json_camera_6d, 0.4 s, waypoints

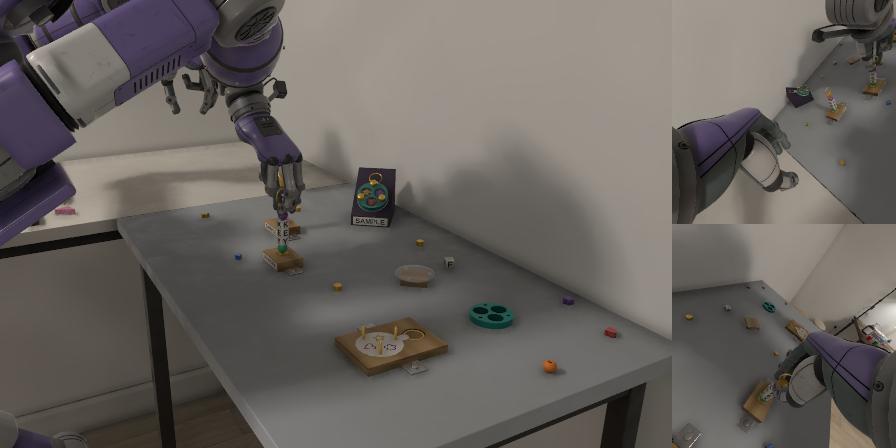R -83 -32 1018, 0 94 33, 59 27 -76, 9, tips 15 35 124, 24 58 126, 6 59 125, -10 43 56. L -280 -225 1258, 0 94 34, -100 3 -9, 36, tips 15 -21 125, 24 -72 125, 6 -72 125, -10 -40 66. Base. Camera 1214, 0 -94 -34
{"right": {"position": [-0.083, -0.032, 1.018], "rotation": [0.804, -0.200, 0.560, 0.595, 0.267, -0.758], "gripper": 0.009, "thumb": [0.015, 0.035, 0.124], "index": [0.024, 0.058, 0.126], "middle": [0.006, 0.059, 0.125], "ring": [-0.010, 0.043, 0.056]}, "left": {"position": [-0.280, -0.225, 1.258], "rotation": [0.091, 0.335, -0.938, -0.996, 0.027, -0.087], "gripper": 0.036, "thumb": [0.015, -0.021, 0.125], "index": [0.024, -0.072, 0.125], "middle": [0.006, -0.072, 0.125], "ring": [-0.010, -0.040, 0.066]}, "base": [0.000, 0.000, 0.000]}

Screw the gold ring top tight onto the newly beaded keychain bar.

{"right": {"position": [-0.084, -0.031, 1.018], "rotation": [0.070, -0.334, 0.940, 0.998, 0.020, -0.067], "gripper": 0.014, "thumb": [0.014, 0.032, 0.124], "index": [0.024, 0.061, 0.125], "middle": [0.006, 0.062, 0.125], "ring": [-0.010, 0.043, 0.056]}, "left": {"position": [-0.280, -0.225, 1.258], "rotation": [0.091, 0.336, -0.938, -0.996, 0.027, -0.087], "gripper": 0.037, "thumb": [0.015, -0.021, 0.125], "index": [0.024, -0.072, 0.125], "middle": [0.006, -0.072, 0.125], "ring": [-0.010, -0.040, 0.066]}, "base": [0.000, 0.000, 0.000]}
